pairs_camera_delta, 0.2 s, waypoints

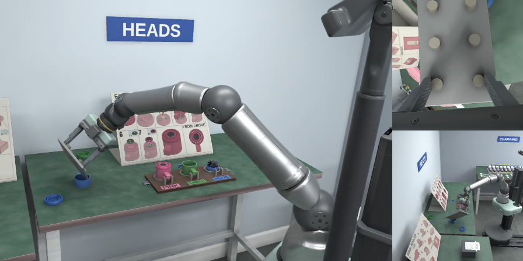R -382 69 1226, -74 67 10, 66 74 -12, 81. Base. Camera 644, 6 -94 -32

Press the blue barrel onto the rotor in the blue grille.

position x=+12 y=+1 z=-8 rotation rx=+0.1 ry=+0.5 rz=+0.2 grip=-13 | base forward=+0 left=+0 turn_left=+0.0
